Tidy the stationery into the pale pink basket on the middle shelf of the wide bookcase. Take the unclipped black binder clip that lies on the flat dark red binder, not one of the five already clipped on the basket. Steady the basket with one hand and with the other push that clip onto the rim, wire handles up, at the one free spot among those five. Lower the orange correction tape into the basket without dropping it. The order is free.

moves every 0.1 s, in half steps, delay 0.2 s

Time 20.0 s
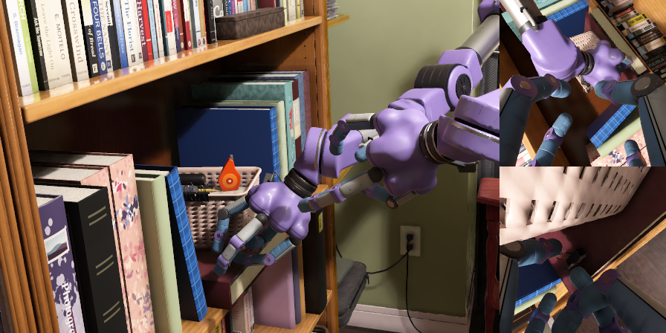C516 R485627531435576497567555451021t500451682i474500614m500491663r430500679 L536573499447537576548587491050t500535679i535500679m500465679r390500679

Rt500506500m500499499
Rt500506500
Rt500506499m500500499
Rt500507499
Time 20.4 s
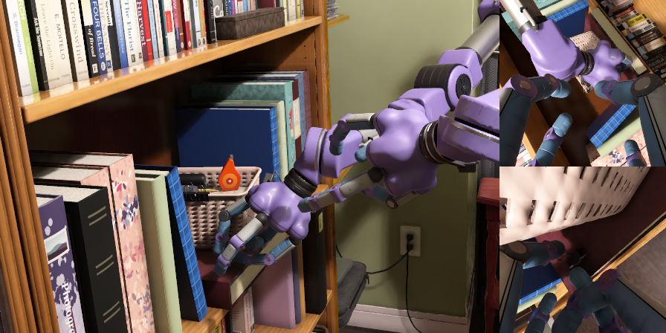C516 R485627531435576497567555451015t500456682i474500614m500490662r430500679 L536573499447537576548587491050t500535679i535500679m500465679r390500679

Rt500509498
Rt500509498m500498498
Rm500496497
Rt500509497m500496496
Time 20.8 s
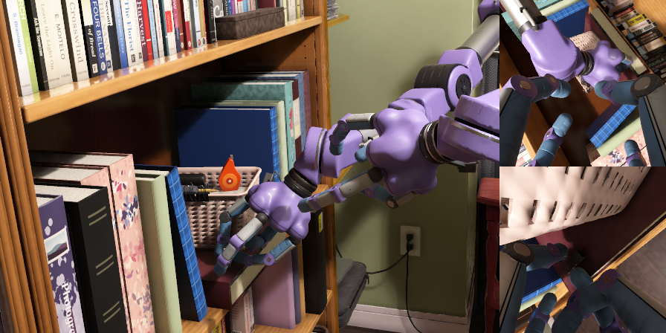C516 R485627531435576497567556451012t500461682i474500614m500492663r430500679 L536573499447537576548587491050t500535679i535500679m500465679r390500679

hold
hold
R504492498499498497500
R511478495499496497500
